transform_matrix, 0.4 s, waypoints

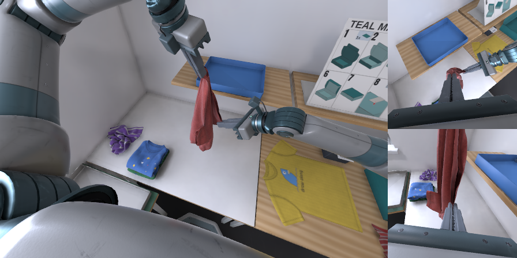R 533 33 1127, 32 69 -65, 91 -41 2, 3. L 516 129 1359, 43 -24 -87, -49 -87 0, 3. Base. Head 18 52. Camera 127 23 1593, 58 19 -79, 31 -95 0
right matrix: 0.250 0.914 0.319 0.533 0.597 -0.405 0.692 0.033 0.762 0.018 -0.647 1.127; gripper: 0.003
left matrix: 0.757 -0.494 0.427 0.516 -0.433 -0.869 -0.239 0.129 0.490 -0.004 -0.872 1.359; gripper: 0.003
base: 0.000 0.000 0.000
head: 0.315 0.909

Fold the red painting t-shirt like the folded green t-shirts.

right matrix: 0.204 0.943 0.261 0.529 0.706 -0.327 0.628 -0.004 0.678 0.056 -0.733 1.143; gripper: 0.000
left matrix: 0.671 -0.657 0.343 0.516 -0.590 -0.754 -0.288 0.141 0.448 -0.009 -0.894 1.350; gripper: 0.000
